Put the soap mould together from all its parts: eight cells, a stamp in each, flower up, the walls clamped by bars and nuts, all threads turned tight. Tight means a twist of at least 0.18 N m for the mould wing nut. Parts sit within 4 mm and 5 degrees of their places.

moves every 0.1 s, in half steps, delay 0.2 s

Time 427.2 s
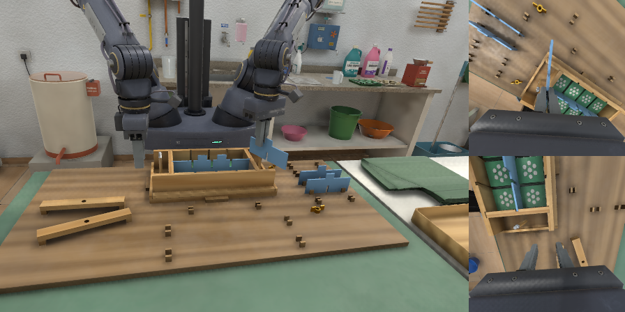C526 R447587406501600500521500402036e406484457 L521579433501600499419500441003e554480492

R393542443 L431514529502546501500
R416544455 L461516516500526503500
R447542473 L484512508
R478534489499500502500 L498506503
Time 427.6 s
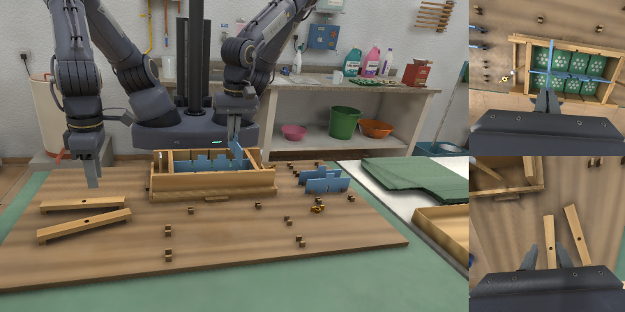C526 R425595394501600500521500402036e398489453 L504581440500600500403500477003e550480489

R494520498 L503502502
R500508500
L502498501498500499500
hold
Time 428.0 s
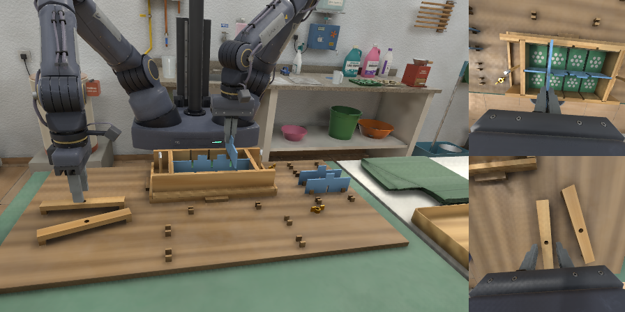C526 R420601391500600500521500402036e396494449 L503582440499600500402499479003e549480487

hold
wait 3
R503498502 L503500502
hold
R503498502
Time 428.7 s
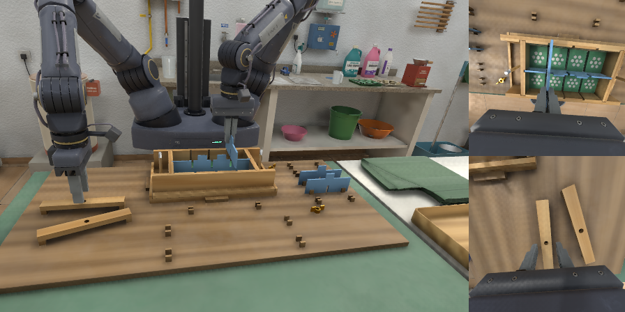C526 R420601391500600500521500402036e396494448 L503582440500600500402500479003e549480487

hold
L500498503
hold
L502500504
L502504507502500501500
L504508505
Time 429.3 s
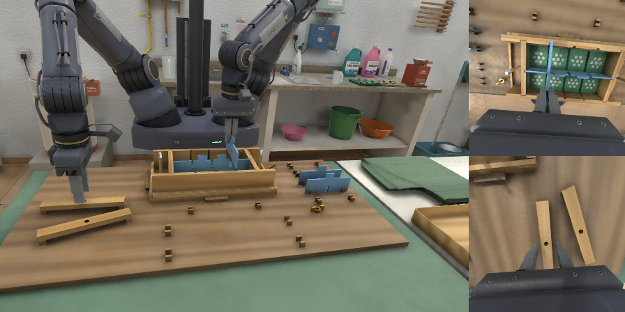C526 R420601391500600500521500402036e396494448 L504582440500600500402500479003e549480487

L500510503
L500512503
L500512503
L500512503
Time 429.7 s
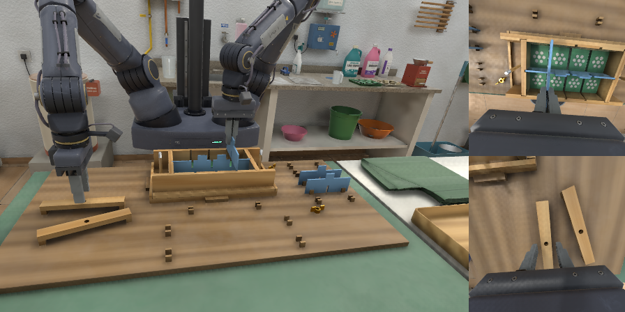C526 R420601391500600500521500402036e396494448 L504584441499600500402500479003e550480487

L502510501
L502510501
L502510501
L499512502
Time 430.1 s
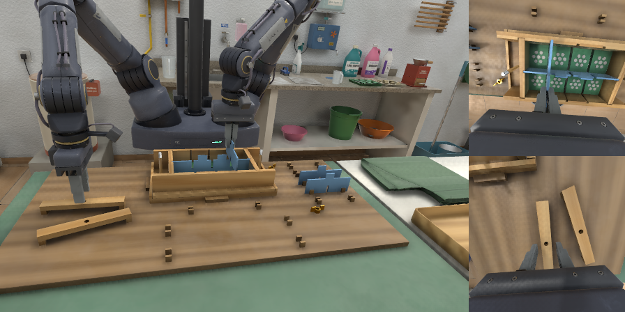C526 R420601391500600500521500402036e396494448 L504586441499600500402500479003e549481485

L499512502
L499512502
L500510503e504508488
L500510503e504508488
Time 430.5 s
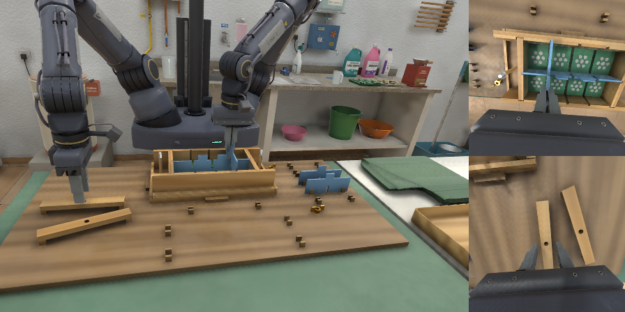C526 R420601391500600500521500402036e396494448 L504589441499600500402500479003e549482483

L500510503e500508490
L500512503
L500512503
L502510501
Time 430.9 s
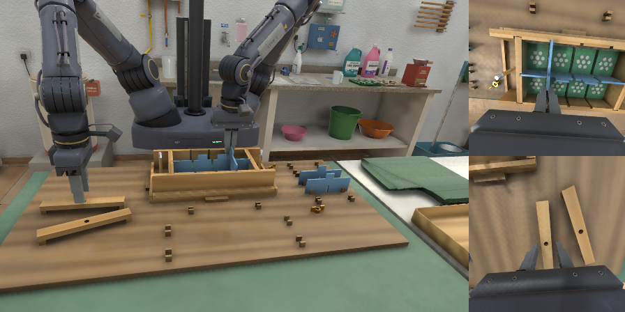C526 R420601391500600500521500402036e396494448 L504591441499600500402500479003e549483481

L502510501
L500510503
L500512503
hold
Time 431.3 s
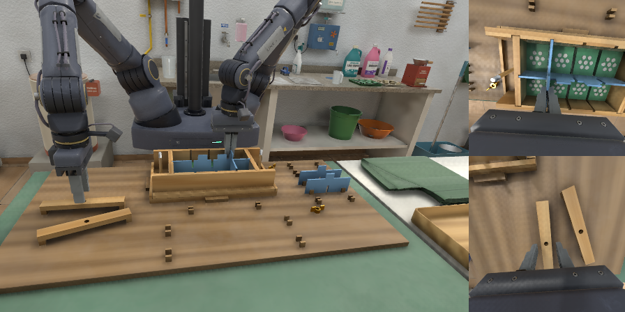C526 R420601391500600500521500402036e396494448 L504594441499600500402500479003e549484480

hold
hold
hold
hold
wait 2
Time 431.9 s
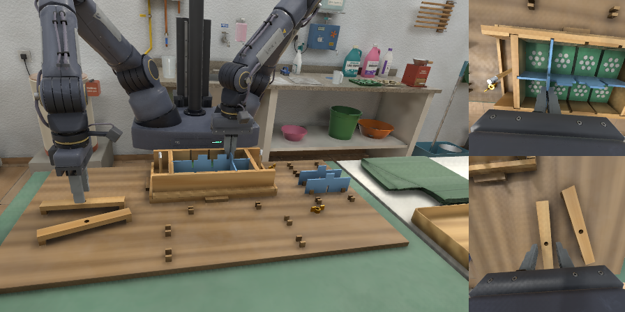C526 R420601391500600500521500402036e396494448 L504595441500600500402500479003e548485479

hold
L500498503500500500510
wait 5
L502490501
L500470503
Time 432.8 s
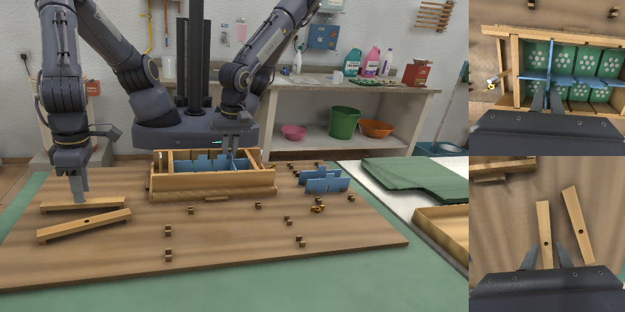C526 R420601391500600500521500402036e396494448 L504595441499600500402500479013e548484479

L502446501500498500500
L507426500500496500500
L525426496500482500500
L561442488500458500500
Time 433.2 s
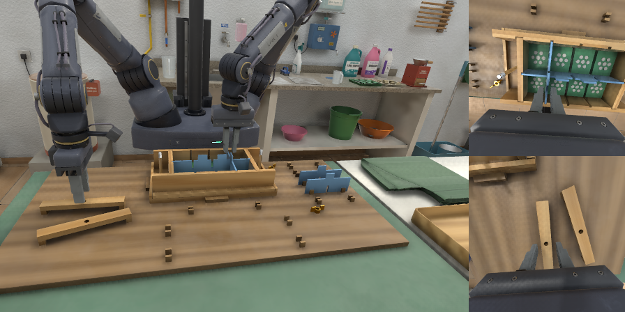C526 R420601391500600500521500402036e396494448 L504588441499600500402500479013e549482483

L594468480500434500504
L613488475500422500500
L619502471500418500500
L620510472501418498500
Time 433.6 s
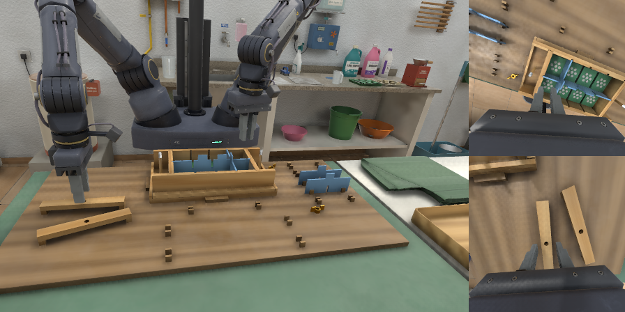C526 R420601391500600500521500402036e396494448 L518578437499600500415499448013e552478494

L619516474501418498500
L622520473498416499500
L616526474498418499500e524520481
L616532474498418499500
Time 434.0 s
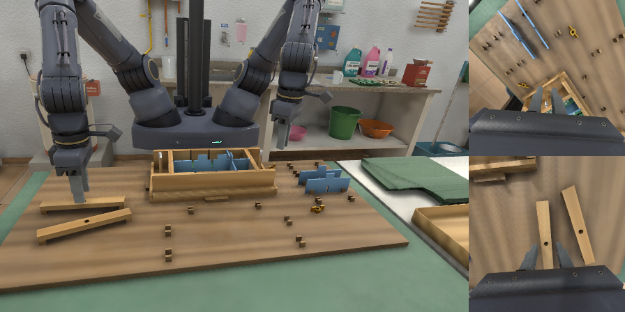C526 R420601391500600500521500402036e396494448 L545581430499600500465500406017e557480495

L604536477500428500500
L575536483498448499500
L544532491500470497500
L518520496500486497500
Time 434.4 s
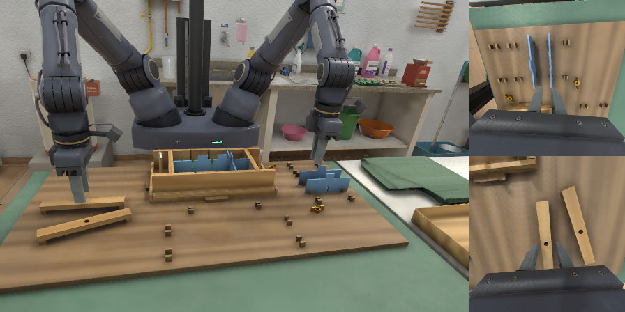C526 R420601391500600500521500402036e396494448 L565587426499600500511500401017e561483491

L503510500
hold
hold
hold
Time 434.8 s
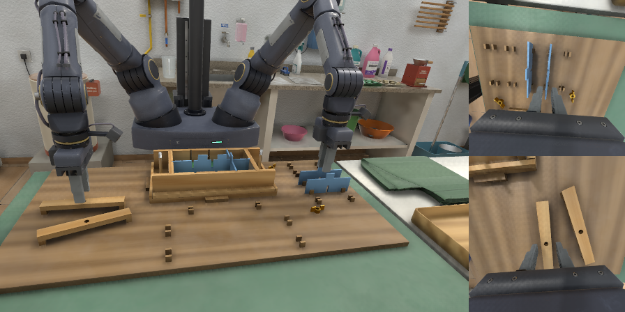C526 R420601391500600500521500402036e396494448 L568591425500600500521500402017e562486488

hold
L500506500
L500516500
L500530500
L500536503
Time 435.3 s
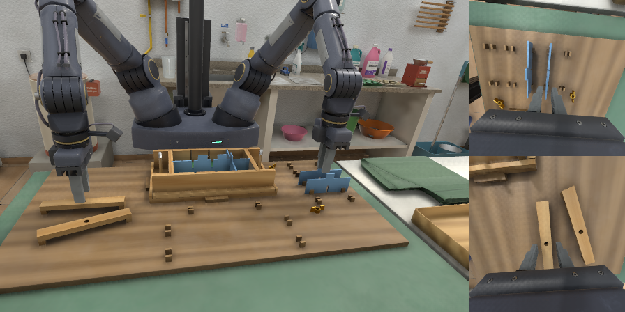C526 R420601391500600500521500402036e396494448 L568592424500600500521500402017e562486487

L500536503
L500530503
L499522502499500502500
L499512502499500502483
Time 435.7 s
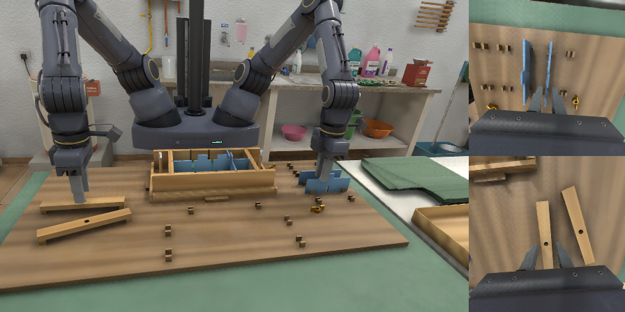C526 R420601391500600500521500402036e396494448 L568599424500600500520500402017e563489484

L499506502
hold
hold
hold
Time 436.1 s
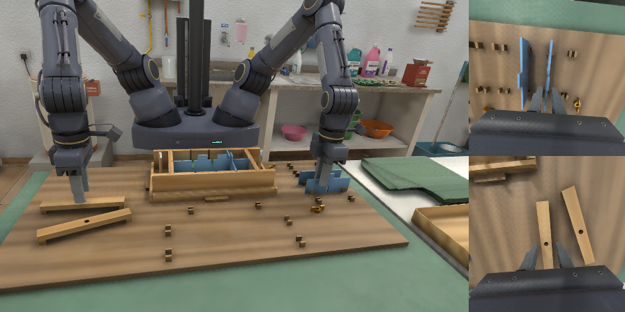C526 R420601391500600500521500402036e396494448 L568602424500600500520500402017e564490482

hold
L499494502
L498476503500502500500
L489452504500506500500
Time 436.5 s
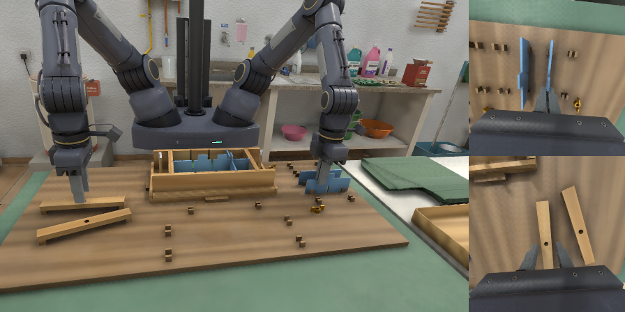C526 R420601391500600500521500402036e396494448 L568602424500600500521500402003e564490482

L458432509500524500500
L425424514500544500500
L397424518501560498500
L383432520501566498500
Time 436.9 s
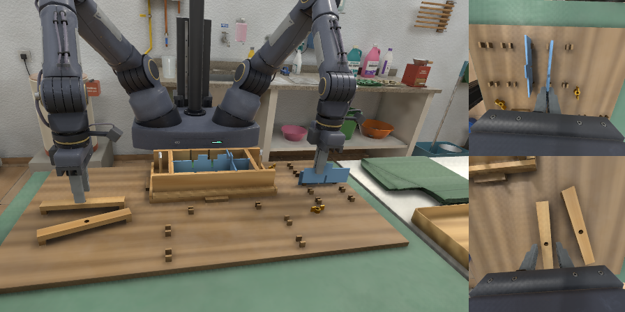C526 R421601391500600500521500402036e396494448 L563592425500600499510500400003e562486487

L375444521500572500500e481480523
L373452523502574501500
L372458525502574501500
L368462524502576501500
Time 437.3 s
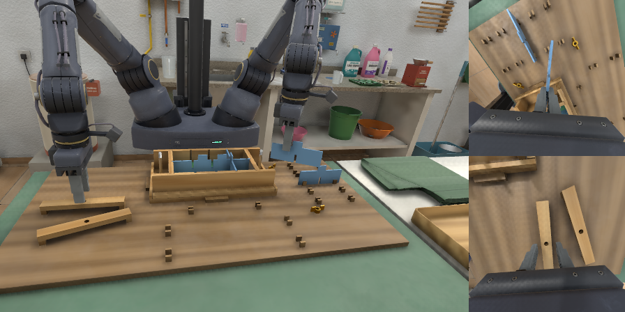C526 R420601391500600500521500402036e396494448 L536578430500600500456500410003e555479495

L365472524500578500500
L368484524500578500500
L368508524502576501500
L382528522500568503500
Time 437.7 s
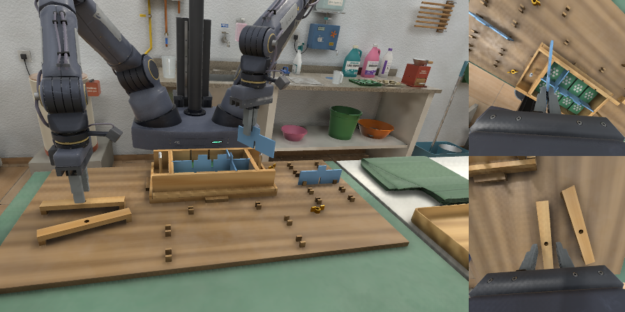C526 R420601391500600500521500402036e396494448 L512572434501600500420500440003e551478493

L422544514499546502500
L457548511499526502500e483522455
L486536505
L499518502
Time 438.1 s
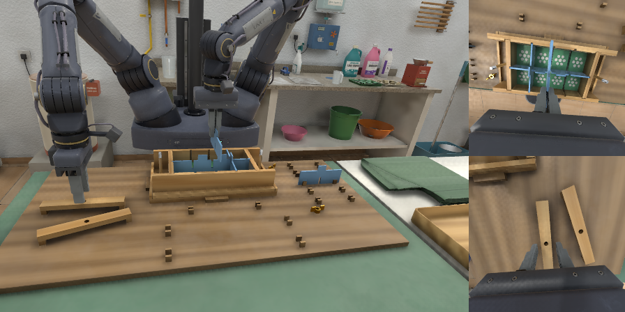C526 R420601391500600500521500402036e396494448 L492579437500600500402500478003e544480483

L502504501
hold
hold
L502500501
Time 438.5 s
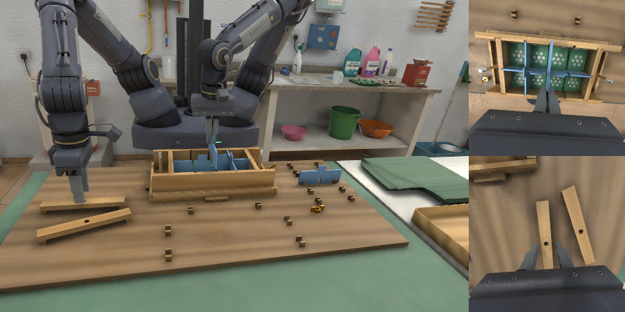C526 R420601391500600500521500402036e396494448 L491582437500600500402500480003e543482479

L503502502
L502506504
L502508504
L500510503
L502510501
L502512501
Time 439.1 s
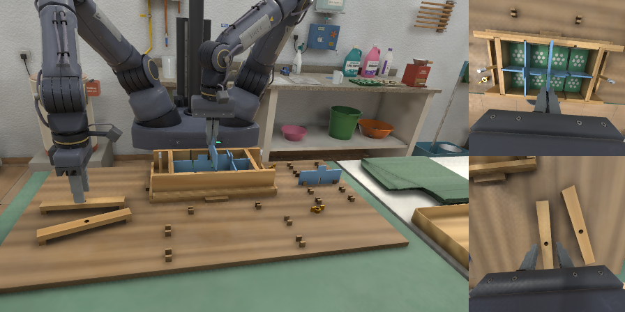C526 R420601391500600500521500402036e396494448 L491584438500600500402500479003e543483479

L502512501
L500512503
L500510503
L500510503
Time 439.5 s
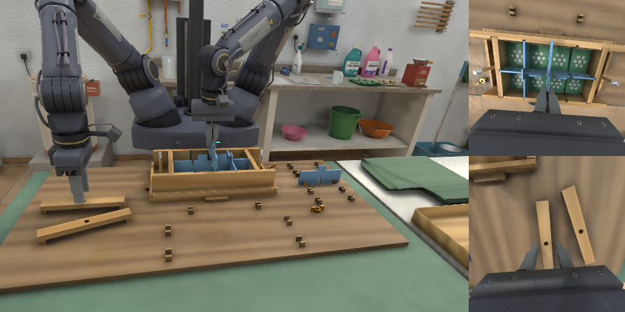C526 R420601391500600500521500402036e396494448 L491586438500600500402500479003e542484478

L499510502
L499510502
L500510503
L500512503
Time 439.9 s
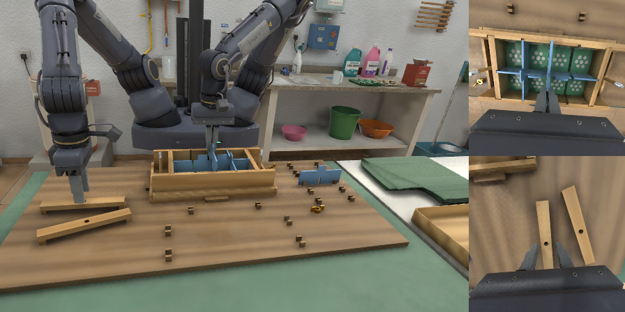C526 R420601391500600500521500402036e396494448 L491589438500600500402500479003e542484476

L500512503
L502512501
L502510501
L502510501
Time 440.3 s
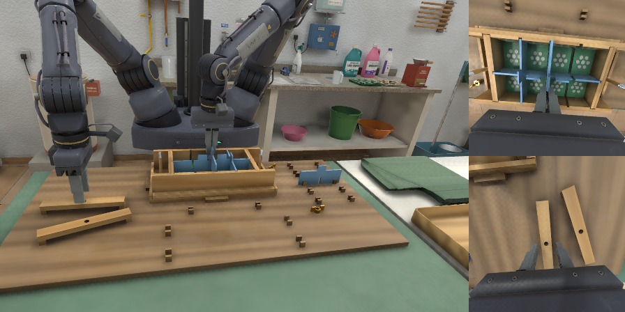C526 R420601391500600500521500402036e396494448 L491592438500600500402500479003e541485474

L500510503
L500510503
L500512503
L500510503
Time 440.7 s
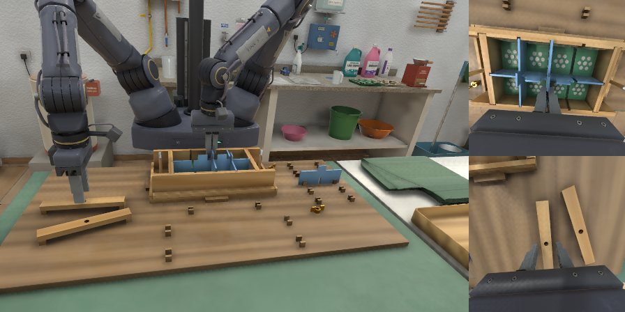C526 R420601391500600500521500402036e396494448 L491594438500600500402500479003e541486473

hold
hold
hold
hold
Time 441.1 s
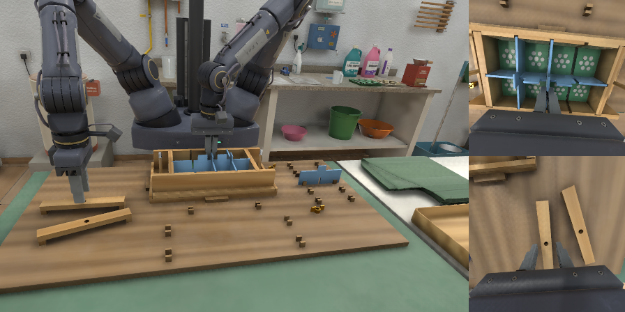C526 R420601391500600500521500402036e396494448 L491596438500600500402500479003e540487472

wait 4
L502498501500500500510
hold
hold
hold
L500490503
L500468503
L503444502500498500500
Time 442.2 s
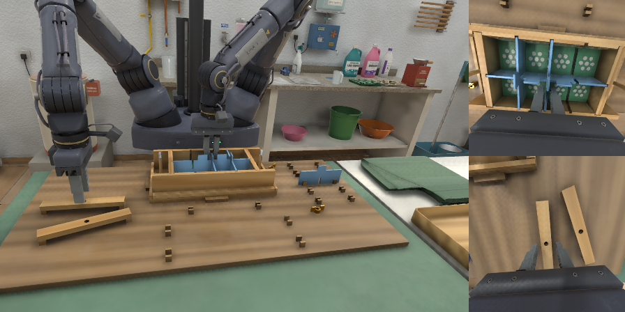C526 R420601391500600500521500402036e396494448 L491595438500600500402500479013e540486473

L510424503500494500500
L532428501500482500500
L574444500500456500500
L612472501500434500504
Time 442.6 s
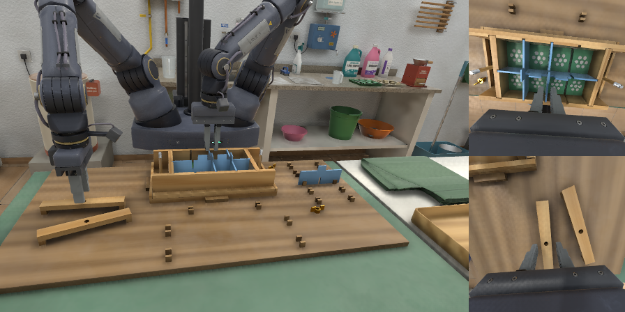C526 R420601391500600500521500402036e396494448 L491586438500600500403500478013e542483478

L634490500500420500500
L639502501500418500500
L642510500500416500500
L637514500500418500500
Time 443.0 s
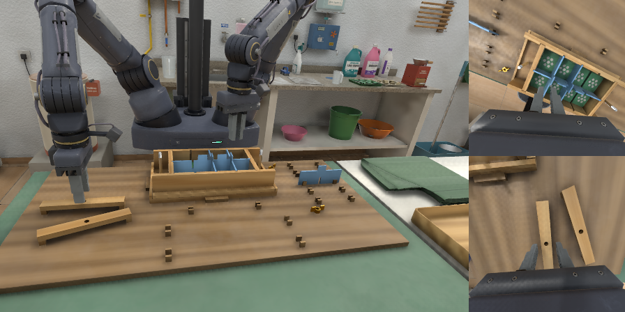C526 R420601391500600500521500402036e396494448 L511578437500600500419500441013e549478492

L637520500501420498500
L637524500501420498500e527510507
L632532501500422500500e530514497
L619536501498428499500e527516487
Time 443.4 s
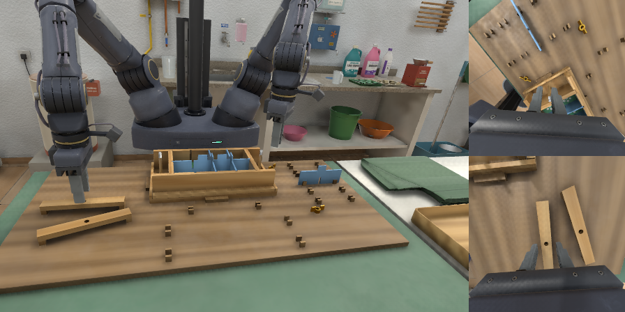C526 R420601391500600500521500402036e396494448 L540581437500600500466500406017e555477499

L586536502498448499500
L553532502500468497500
L522520501
L504510501500498500500
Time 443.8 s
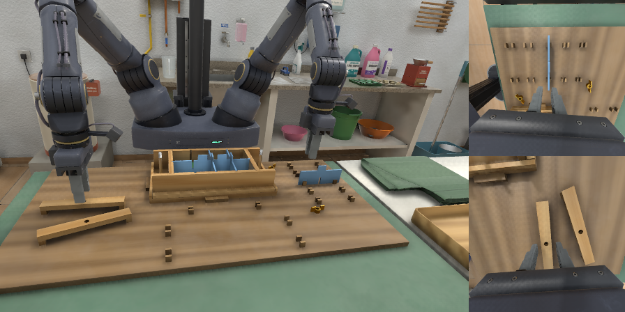C526 R420601391500600500521500402036e396494448 L563588436499600500515500401017e560480498

L499504502500500500500
L499500502
hold
hold
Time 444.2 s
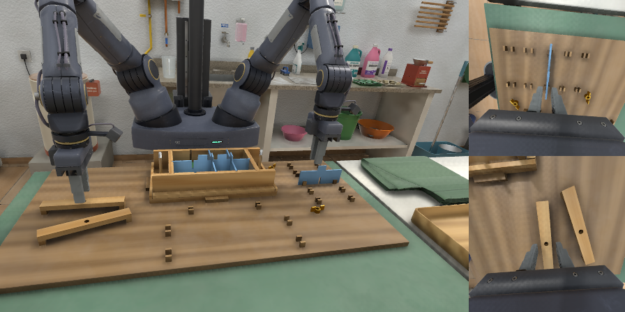C526 R420601391500600500521500402036e396494448 L566592436500600500520500402017e561482496

hold
hold
L499498502
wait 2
L497508500
L497516500
L499528502
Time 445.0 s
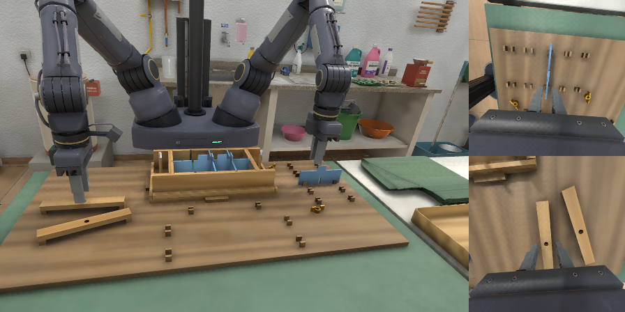C526 R420601391500600500521500402036e396494448 L566591436500600500520500402017e561482496

L499534502
L499536502
L500530500
L502522501
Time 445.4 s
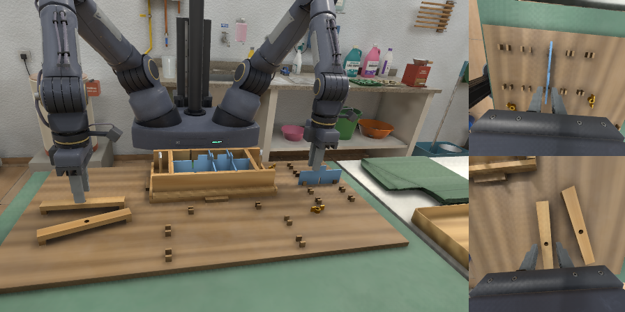C526 R420601391500600500521500402036e396494448 L566598436500600500520500402017e562483492

L500514503500500500483
hold
hold
hold
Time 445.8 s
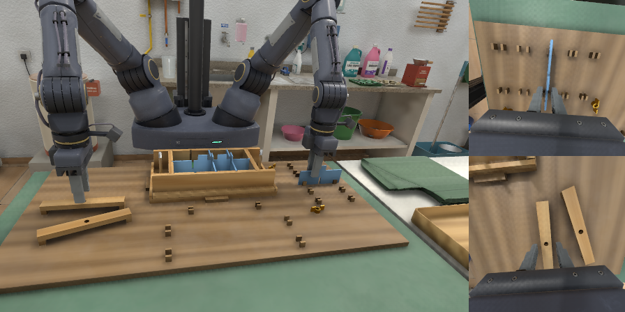C526 R420601391500600500521500402036e396494448 L566602436500600500520501402017e562485489

hold
hold
L500496500
L500476500
L496450502497502500500
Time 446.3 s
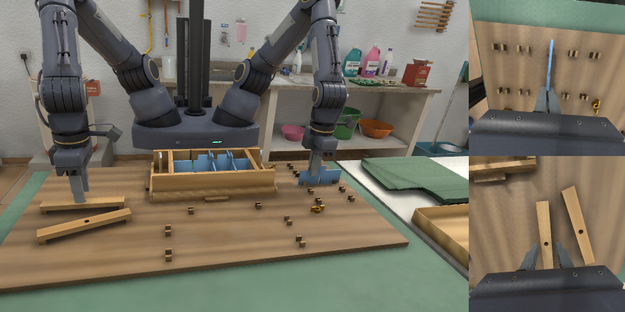C526 R420601391500600500521500402036e396494448 L566602436500600500520500402003e562485489

L473420503497514500500
L444404501500528500500
L411406499501544498500
L390422501503554500500
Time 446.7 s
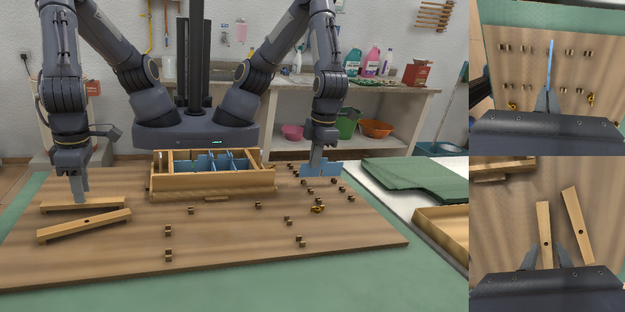C526 R421601391500600500521500402036e396493448 L562590436500600499514499401003e559480497

L377440501502562501500
L371450499502566501500
L370462498500566500500
L364468499500568500500e481504471
